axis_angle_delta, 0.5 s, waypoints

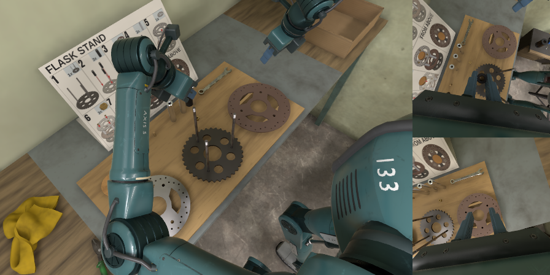R 460 -270 212, 37 -4 -93, -10 -99 0, 36. L 518 5 251, 3 -51 -86, -100 -7 0, 18. Base. Camera 186 280 724, 38 -37 -85, -74 -67 -3

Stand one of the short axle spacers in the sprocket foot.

right position: 0.0 0.0 0.0
left position: -1.1 -0.5 0.0; rotation: 0.01 -0.03 -1.00 1.4; gripper: 0.0
base: 0.0 0.0 0.0
